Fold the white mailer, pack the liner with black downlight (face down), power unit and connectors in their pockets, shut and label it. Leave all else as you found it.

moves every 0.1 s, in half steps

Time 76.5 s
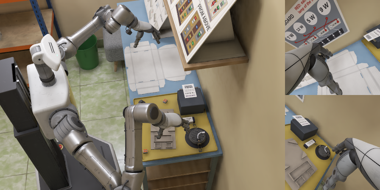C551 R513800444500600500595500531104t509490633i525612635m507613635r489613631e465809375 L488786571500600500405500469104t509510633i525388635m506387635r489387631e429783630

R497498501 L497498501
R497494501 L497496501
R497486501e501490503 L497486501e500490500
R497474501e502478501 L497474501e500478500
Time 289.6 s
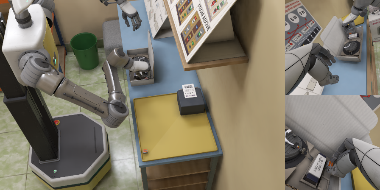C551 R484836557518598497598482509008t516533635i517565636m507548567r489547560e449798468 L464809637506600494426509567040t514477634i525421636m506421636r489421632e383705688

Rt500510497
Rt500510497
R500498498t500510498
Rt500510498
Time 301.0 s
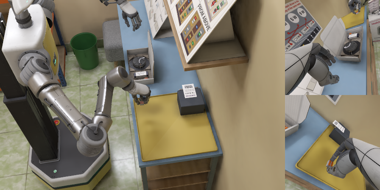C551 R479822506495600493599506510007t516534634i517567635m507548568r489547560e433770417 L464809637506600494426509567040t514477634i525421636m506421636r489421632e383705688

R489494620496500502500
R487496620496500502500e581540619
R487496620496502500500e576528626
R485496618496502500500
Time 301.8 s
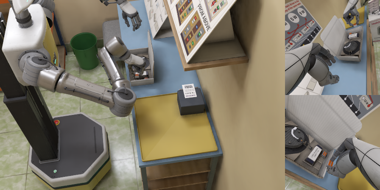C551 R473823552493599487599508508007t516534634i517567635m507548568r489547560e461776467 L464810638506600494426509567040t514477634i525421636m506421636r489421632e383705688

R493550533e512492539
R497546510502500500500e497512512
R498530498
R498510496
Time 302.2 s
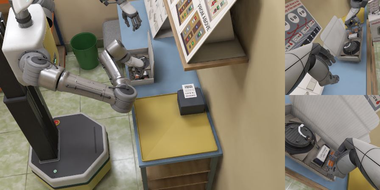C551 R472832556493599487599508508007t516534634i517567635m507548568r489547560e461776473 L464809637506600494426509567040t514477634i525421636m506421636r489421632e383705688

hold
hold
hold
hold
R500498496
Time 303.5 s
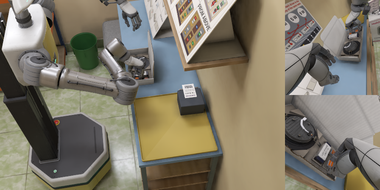C551 R472834556495596471599508508007t516534634i517567635m507548568r489547560e464772480 L464809637506600494426509567040t514477634i525421636m506421636r489421632e383705688

R498510502484498497500e514464543
R498510498494500499500e508476521
R498506498e505482512
R498502502e505482512
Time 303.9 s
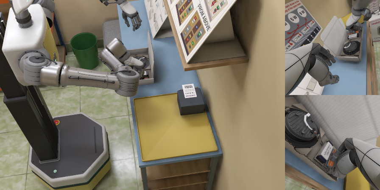C551 R472836556496594466599507508007t516534634i517567635m507548568r489547560e466766486 L464809637506600494426509567040t514477634i525421636m506421636r489421632e383705688

R498500504e505480512
R498500504504500500500e505480508
R498500498516500501500
R499498490528502503500
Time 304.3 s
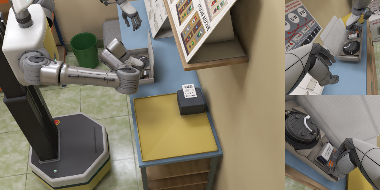C551 R472836557496595470599507508007t516534634i517567635m507548568r489547560e467762486 L464809638506600493426509567040t514477634i525421636m506421636r489421632e383705688

R499498486532502503500
R499500488526502502500
R497500492516502501500
R498500496
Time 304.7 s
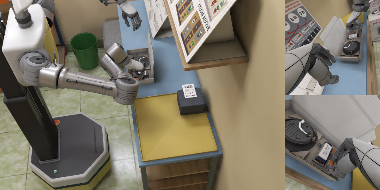C551 R472836556494599487599507508007t516534634i517567635m507548568r489547560e465765475 L464809637506600494426509567040t514477634i525421636m506421636r489421632e383705688

hold
hold
Rt501506499i500495499
Rt500502500i500498500
R500502496t500499500i500501500
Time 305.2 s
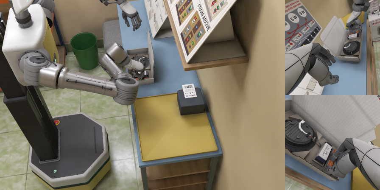C551 R472836556494599488599507507008t516534634i517567635m507548568r489547560e465765474 L464809637506600494426509567040t514477634i525421636m506421636r489421632e383705688

hold
Ri500502500
Rt500500499
hold
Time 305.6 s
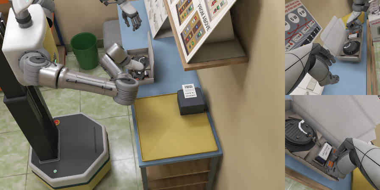C551 R472837556493599488599507507010t515532634i517567635m507548568r489547560e465765474 L464809637506600494426509567040t514477634i525421636m506421636r489421632e383705688

Ri500503500
R498500498t500499500i500504500
R500494498i500504500
R500482498500498500500t500497500i500504500
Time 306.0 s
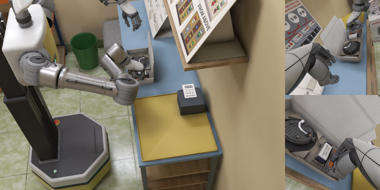C551 R472837556493599488599508507011t516532633i517570635m507548568r489547560e465765474 L464809637506600494426509567040t514477634i525421636m506421636r489421632e383705688

R502462498502492498500t499496500i499503500m500499505r500498504
R501444494506486495500m500498507r500497507e504458476
R500432482507480493500t499494501i500505501m500498508r500497507
R501430468509476491500t499497501i500503501m500500503r500499506
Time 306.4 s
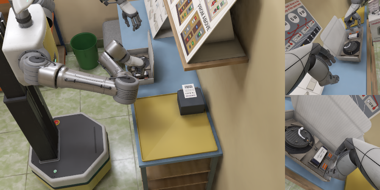C551 R473828556496599490599505515016t515528634i516574635m507546573r489544565e466758469 L464809637506600493426509567040t514477634i525421636m506421636r489421632e383705688

R504434455509476493500t499494500i500505500m500500502r500500504
R503444449507478493500t500499500i500501500m499501504r500500503
R502454454506482495500t500497500i500503500
R501464464506486495500t499495500i500505500
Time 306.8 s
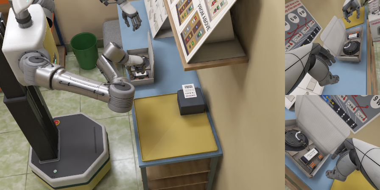C551 R474815546503600496595498532024t514523634i516579636m507547579r489543571e462750452 L464809637506600494426509567040t514477634i525421636m506421636r489421632e383705688

R500478478504492498500
Rm500500501
Rt500499500
hold
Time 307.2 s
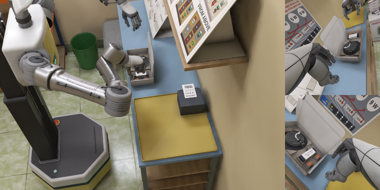C551 R474812544504600498593496536031t513518634i516584635m506547580r489543571e460748447 L464809637506600494426509567040t514477634i525421636m506421636r489421632e383705688

hold
hold
R498494498e502490502 L498494498
R498484498e502478502 L498482498e506484497
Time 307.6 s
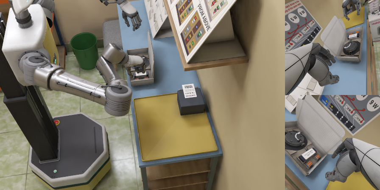C551 R474811544504600498593497536031t513518634i516584635m506547580r489543571e460747448 L464809637506600494426509567040t514477634i525421636m506421636r489421632e383705688

R500466498e500466502 L498466498e506468497
R498450498e500456500 L498450498e504456498
R498442498e500448500 L498442498e500450498
R498446498e500450502 L498444498e502452498
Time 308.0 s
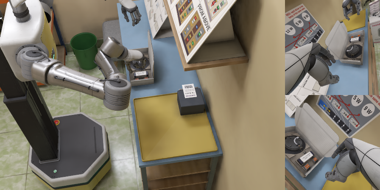C551 R474801544505600498593496536031t513518634i516584635m506547580r489543571e460738448 L464798637507600494426509567040t514477634i525421636m506421636r489421632e382697688

R498450498e500452502 L498448498e506454497
R498456498e500456500 L498454498e508456497
R498454498e500454500 L498452498e508456497
R498460498e500460502 L498458498e512458497
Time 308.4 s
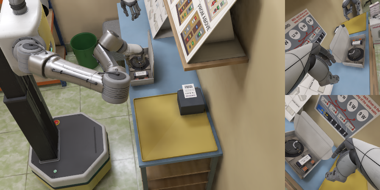C551 R474791544504600498593497536031t513518634i516584635m506547580r489543571e460728448 L464789637507600494426509567040t514477634i525421636m506421636r489421632e382686687

R498472498e500472502 L498472498e512472499
hold
hold
hold
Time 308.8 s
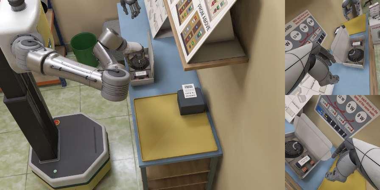C551 R474790544504600498593497536031t513518634i516584635m506547580r489543571e460725448 L464787637506600494426509567040t514477634i525421636m506421636r489421632e383683688

hold
hold
Ri500501500
Rt499495501i501507501m500501505r500499503
Rt498486502i502516502m499510531r500499520
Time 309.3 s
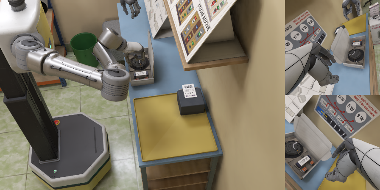C551 R474789544504600498593497536034t513517634i516586636m506547582r489543572e460725448 L464787637506600494426509567040t514477634i525421636m506421636r489421632e383683688

Rt497479500i505520501m499538550r498522550
Rt497478498i506519498m499555544r499559555
Ri506512497m501548521r499563536
Rm501526504r501546509
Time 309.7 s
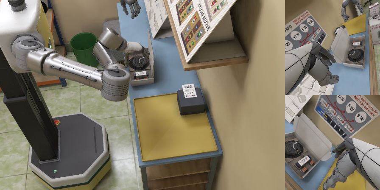C551 R474789544504600498593497536095t509492634i523608636m505598635r488593633e460725448 L464787637506600494426509567040t514477634i525421636m506421636r489421632e383683688

Rm501515501r501519498
Rr501509498
Rm500505500
hold
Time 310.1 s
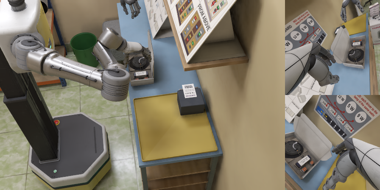C551 R474789544504600498593497536104t509490633i524608636m506612636r489613631e460725448 L464787637506600494426509567040t514477634i525421636m506421636r489421632e383683688

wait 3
Le500504502
Le495516509
Le486530517
Le476548526
Le467566535
Le458584542
Le450602549
Le450592543
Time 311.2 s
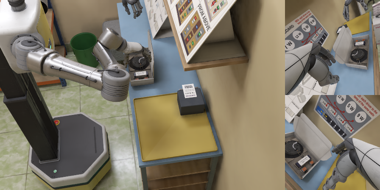C551 R474790543504600498593497536104t509490633i524608636m506613635r489614631e460725448 L467787637508600494425510566040t514477634i525421636m506421636r489421632e379692692

L478494498e464564527
Le487546513
Le491542511
Le493544509
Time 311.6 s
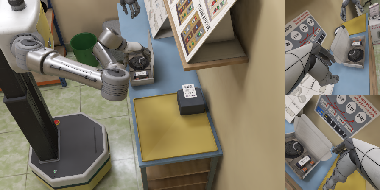C551 R474789544504600498593497536104t509490633i524608636m506613635r489614631e460725448 L464787637506600494426509567040t514477634i525421636m506421636r489421632e372703696

Le491544509
Le495546507
Le493548507
Le491552507
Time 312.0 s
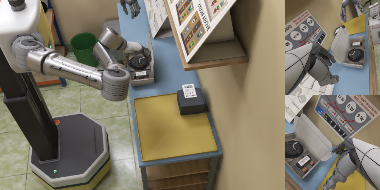C551 R474789544504600498593497536104t509490633i524608636m506613635r489614631e460725448 L464787637506600494426509567040t514477634i525421636m506421636r489421632e370712698

Le494556505
Le494564505
Le494568501
hold
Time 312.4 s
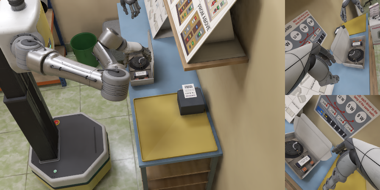C551 R474790544504600498593497536104t509490633i524608636m506613635r489614631e460725448 L464787637506600493426509567040t514477634i525421636m506421636r489421632e367724699

Le500520500
hold
hold
hold
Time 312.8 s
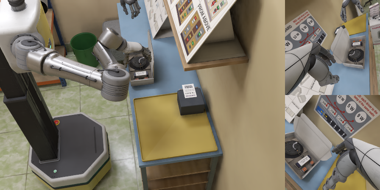C551 R474789544504600498593497536104t509490633i524608636m506613635r489614631e460725448 L464787637506600493426509567040t514477634i525421636m506421636r489421632e366726699

R504498502500480498500t500502501i500502499m500498500r500498500 L505498491502514498500
R511498505500460496500t501504501i500503499 L512498483502528496500t500501500i500499500m500499500r500499500
R518498504499444494500t501505501i501500499m500495500r500495500 L520498476502538496500
R521498506499434494500i501501499m500495500r500495500e481472464 L524498472503544494500
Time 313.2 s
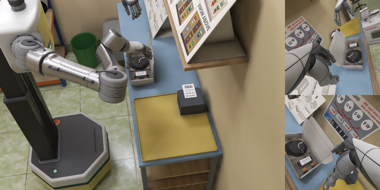C551 R477789545507600498582495557099t509493634i524606637m506610635r489611631e458723443 L467787635507600493439510579041t514478634i525420636m506421636r489420632e372728698

R521496506499428494500m500495500r500495500 L525498470503550492500t500501500i500499500m500498500r500499500
R521496508499428494500t500502500i500502498m500495500r500495500 L525498470503554492500m500499500
R521496508500428496500t501505500i500499498m500495500r500495500 L525498468503554494500t500502500i500498500m500498500r500498500
R521496508502430496500t500498499i500505498m500495500r500495500e504426518 L525498470503552494500i500499500m500499500
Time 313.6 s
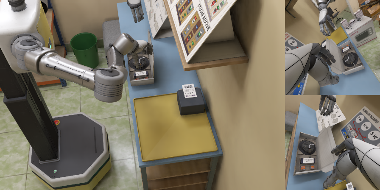C551 R481789547511599501542494590089t510498635i525603638m506603635r489604631e456714440 L473787629510599492473510596043t514479634i525419636m506419636r489419632e384735694

R519494506502442496500t499497499i500508498m500499500r500498500e507420528 L520500474501544494500i500499500m500499500
R512494505502456496500t500507501i500501500m500496500r500497500e510426539 L514498481502534496500t500501500
R509496505500462498500t500501500i500499500m500499500e511420551 L511498485502528496500
R507496505500464498500t500503500i500495500m500495500r500495500e513402581 L513496485502526496500t500501500i500499500m500499500r500499500
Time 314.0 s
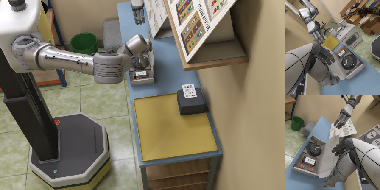C551 R485789549513599506507493600086t510500635i525605636m506599635r489600631e457698447 L477787625512599490501510600046t514480634i525418636m506418636r489418632e395739689

R509500505500466498500t501503499i500494499 L513500485502526496500t500501500
R514496505500466496500t501508499i500491499m500495500r500496500 L513500485504526496500
R516492503499466494500t501506500i500494500m500499500r500499500e498398651 L513500485504526496500t500501500i500499500m500499500r500499500
R514492503497464494500t500508501i500497501m500494500r500496500e501456602 L513498485502528496500t500501500
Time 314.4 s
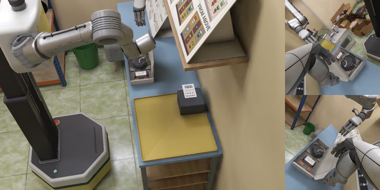C551 R487789551513599510484492598075t511505634i525598635m506595635r489596631e457674472 L480788622513599490518508598047t513481634i525418636m506417636r489417632e402741685

R512498503498452496500t500501500i500499500m500499500r500498500e513508557 L516498476502536496500t500502500i500498500m500498500r500498500
R516500503498440496500t500503500i500495500m500496500r500495500e522534542 L523498468503546494500t500501500i500499500m500499500r500499500
R518502502496434496500i500492499m500495500r500495500e526544544 L525498468505548493500t500502500i500498500m500499500r500498500
R519502506496434496500t501503500i500491500r500495500e528552542 L522498474503544494500t500501500i500499500r500499500
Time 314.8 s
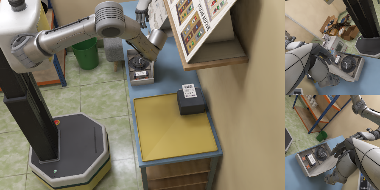C551 R492788552513598514444495583066t512509634i525592636m506590635r489590631e459678482 L485788617513598487549505587050t513482634i525416636m506416636r489415632e414742676

R515500509498442496500t501503500i500497500m500495500r500496500e525554530 L516498480503538494500t500501500m500499500r500499500
R511500507498452498500t501503500i500497500e522556520 L512500483504532496500t500501500
R504500504498472500500t501504500e515542513 L507498487502518498500
R502500498500490500500t501504500 L501496492
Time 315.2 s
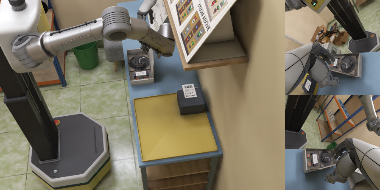C551 R495788554510598516419498559057t512513634i525586635m506586635r489587631e463686486 L489788614513598485567502574052t513484634i525415636m506415636r489414632e422742669

Rt500507500i500496500m500498500
Rt500501500i500499500m501500500
R498498500500500500500
Rm500501500
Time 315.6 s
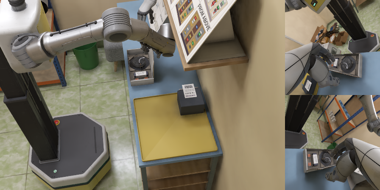C551 R495788554509598517419498559052t513517634i525584635m507585635r489587631e463686486 L489788613513598486567502574052t513484634i525415636m506415636r489414632e422742669

R498510498i500501500 L498510498
R496530498500502500500e512538495 L498530498
R496550498t500501500r500499500e517562484 L496550498
R496566496500504500500e518576480 L496566496502496498500
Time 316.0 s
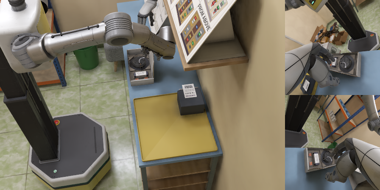C551 R494794554509598516419498559053t513516634i525585635m506586635r489586631e465692484 L488794614513598486567502574052t513484634i525415636m506415636r489414632e422745669

R494572497500512498500m500499500e516578472 L494570497502488498500t500499500
R490566497500524496500i500499500e508570457 L492564497500476498500
R488546497502534496500i501500500e502550452 L488546497500466496500
R484520497502536496500 L484522497500464496500
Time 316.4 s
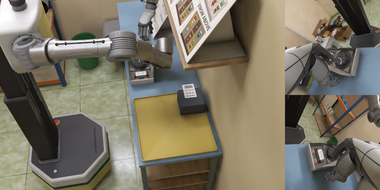C551 R494808554513598514429499571052t513517634i525585635m506585635r489586631e467705476 L488807613516598489555501584052t513483634i525415636m506415636r489414632e416752671

R484502499502536498500 L484502497502464496500
R484496501500534498500i500499500 L484496495502466498500
R484498503500532498500t500501500i499499500r500498500 L485496493500468498500t500498500i500502500m500501500r500503500
R486496503500530498500t500506500i499497500m500498500r500494500 L487498491500470498500t501492499i499505499m500503499r500501500
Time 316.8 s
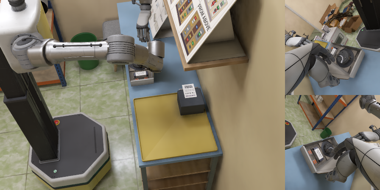C551 R491808554518598510449501586052t513516634i525585635m506585635r489585631e466703470 L485808613519598494533499595052t513483634i525416636m506415636r489414632e409753676

R486496505500526498500t501515498i499492499m500496499r500494500 L487498489502472498500t501483497i499509498m500505498r500502499
R486496505498522500500t502527494i499486497m500492498 L487496487502476500500t502472494i499514498m500508498r499504499
R487496507498520500500t503533490i499484496m500491497 L489496487502480500500t503468491i499515497m500508498r499505499
R489498509498516500500t502526492m500494499 L493496487500484500500t502475492
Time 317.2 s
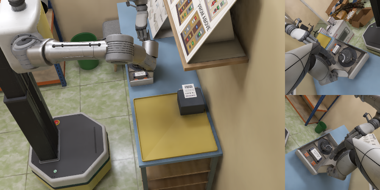C551 R489808555519598505465502594021t517537631i524570633m506577633r489580631e465701469 L483808611520598499516497599020t517464631i524431633m506423633r489416631e405754679

R491498509498510500500t501520493i499489498m500491499r500496500 L495498488500490500500t501479492i499511497m500509498r500504500
R495498509t499510497i500492499m500492499r500493500 L497498490502496500500t499494499i500505500m500507500r500503500
R497498506t498501501i500496501m500494500 L497498490t497505504i500499502m500504501
R498498502t495477508i502510504m500504503r500497500 L497498492502500500500t496523508i501490504m500496503r500507501
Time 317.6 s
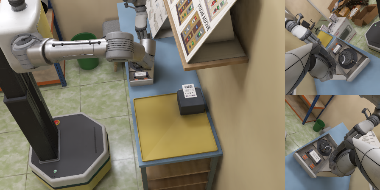C551 R488808557519598503469503595000t519552626i524563632m506568632r489575631e465700471 L483808609520598501511497599000t519449627i524437632m506431633r489420631e404754679

R498496498500496500500t495475507i501512503m500508503r500502500 L498498498500504500500t496523507i501488503m500493503r500504501
R499494492500488500500t496478505i501512502m500508502r500504500 L499494506498512500500t497518503i501489501m500493501r500501500
R503494488502480500500t499494501i500502500m500501500r499500500 L501492510498518500500t499505501i501498500m500499500r500501500
R505492484504476500500t499496500i500503500m500502500r500502500 L503492514498524500500t499504500i500497500m500498500r500498500
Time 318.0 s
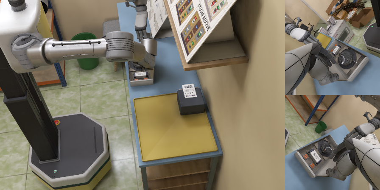C551 R488807556519598505462503592032t515527634i525575635m506575635r489576631e465700471 L483807610520598499518498598032t515473634i525425635m506424635r489424631e405753679

R505484484504472500500t500498500i500501500r500501500 L501484514498528500500i500499500
R503470484504466502500t499494500i500505500m500505500r500505500 L499468514496534500500t499507500i500495500m500495500r500495500e527476489
R500458482505470506500t499496500i500502500m500502500r500502500 L497456516494530505500t499504500i500498500m500498500r500498500
R500452476505488510500t499493500i500505500m500504500r500505500 L496450522493512509500t499505500i500496500m500496500r500496500
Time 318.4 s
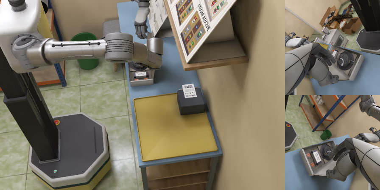C551 R489802553516598512443499582039t514523634i525578635m506579635r489579631e465699469 L483802613518598491539501592040t514478634i525421635m506421635r489421631e409749678

R499458472507510515500t500499500i500499500m500499500r500499500 L496458524491490513500t500499500i500501500m500501500r500501500
R499474470508528517500t500502500i500499500m500499500r500499500 L496474526492472517500
R501488470508538517500t501504500i500497500m500496500r500496500 L496488526492462519500t501495500i500503500m500504500r500504500
R503494470508542517500t501505500i500495500m500495500r500495500 L499492528492458517500t501495500i500505500m500505500r500505500
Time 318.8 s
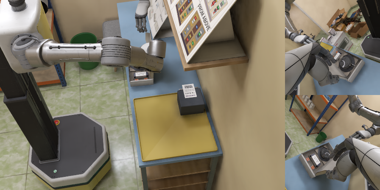C551 R489796548507599515457489590038t514523634i525578635m506578635r489578631e462698460 L482796619510599487523511597038t514477634i525422635m506422635r489422631e406747681

R503494470508544519500t501507500m500495500r500495500 L499494528490456517500t501495500i500505500m500505500r500505500
R503496470508548519500t501508500i500495500m500495500r500495500 L501494528490452517500t501496500i500505500m500505500r500505500
R506496473506554520500t501509500i500495500m500495500r500495500 L504496524492446517500t501494500i500505500m500505500r500505500
R512498481504562520500t500503500i500495500m500495500r500495500 L510498519494438519500t501496500i500505500m500505500r500505500e468488521
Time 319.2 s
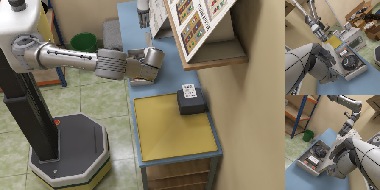C551 R491795542499598519493481598023t516532634i525571635m506571635r489572631e458700448 L482795624503598482487519597025t515471634i525429635m506429635r489428631e398746686

R517500488504566518500t500502500i500495500m500495500r500495500 L513502513494434519500t501496500i500505500m500505500r500505500e470482521
R520504496502570518500t500502500i500495500m500495500r500495500 L518504504495432516500t501497500i500505500m500505500r500505500e477484516
R520504500499564516500i500496500 L520504500497436514500t501496500
R516504503499550512500t500503500 L516502499499450512500t499500500i500501500m500501500
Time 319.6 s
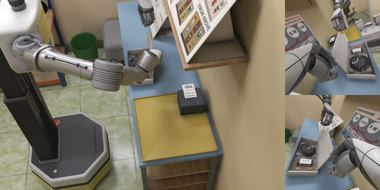C551 R495796541494598521541483589014t516535634i525565635m506565635r489565631e455705441 L486796626499598479441517579015t516466634i525435635m506435635r489435631e392742689

R512502503501540508500t500505499i500497499m500498499r500499500 L512502497499460510500t500493498i499504499m500502499r500501500
R510502503501536506500t500499500i500499500m500499500 L512502497501464508500t500499500i500501500m500501500
R510502501499534506500t500499500r500499500 L510502497501466506500
R510502501499534508500t500504499i500498499m500499499 L510502495501466506500t500493498i500504498m500502499
